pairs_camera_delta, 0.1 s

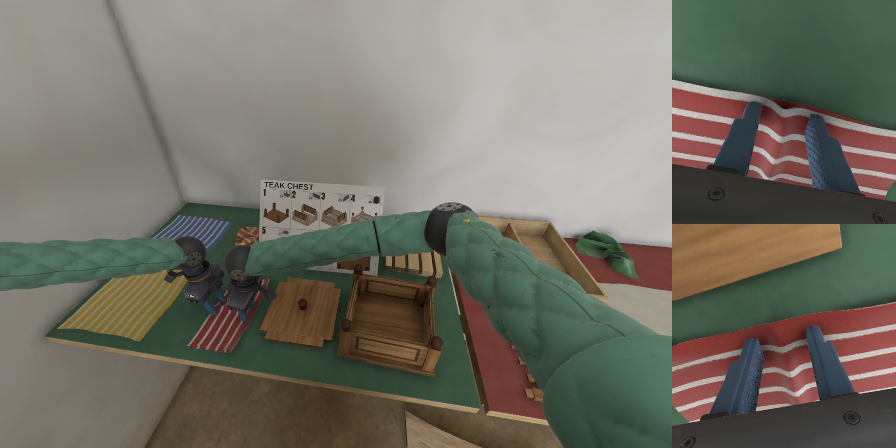R -262 257 834, -14 77 62, -22 59 -78, 36. L -358 244 851, 13 81 57, 21 -59 78, 37. Camera 723, 0 -80 -60

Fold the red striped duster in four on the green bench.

R: position x=+0 y=+1 z=+1 grip=-7 | L: position x=+0 y=+1 z=+1 grip=-8
